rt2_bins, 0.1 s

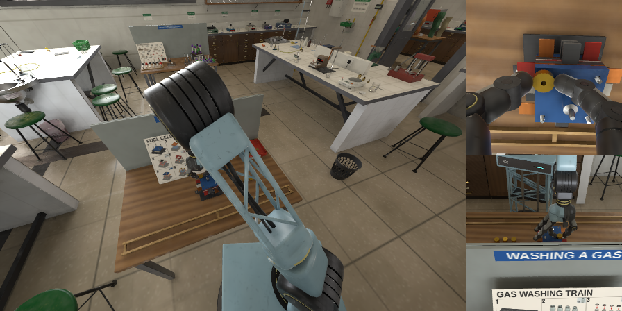R 576 375 893, 1 0 -100, 30 -95 0, 23, tips 0 -25 175, 30 111 168, 0 21 178, -30 108 170. Camera 20 201 1643, 69 -2 -73, -3 -100 0

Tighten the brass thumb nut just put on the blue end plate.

0 128 128 127 128 129 168 208 128 128 128 128 128 128 128 128 128 128 128 128
